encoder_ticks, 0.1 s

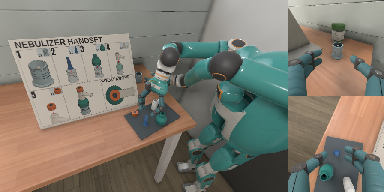R joints 86 34 -55 94 71 -83 119, 524 30 105, 31 29 -90, 69 -72 1, 39, tips 0 -29 145, 12 28 147, -12 28 147. L joints 121 -3 -115 87 14 -60 -135, 469 -292 67, 77 -59 -26, -61 -79 0, 68, tips 0 43 145, 12 -42 147, -12 -42 147. Torso joints 481. Base. Camera 606 421 520, -12 -75 -65, -99 10 7
3029,2440,1422,3113,2860,1101,3406,39,0,-29,145,12,28,147,-12,28,147,3424,2010,736,3033,2206,1367,513,68,0,43,145,12,-42,147,-12,-42,147,481,0,0,2048

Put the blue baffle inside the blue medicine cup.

3028,2440,1422,3115,2856,1104,3407,39,0,-29,145,12,27,147,-12,27,147,3408,1983,733,2984,2204,1376,510,68,0,43,145,12,-42,147,-12,-42,147,482,0,0,2048
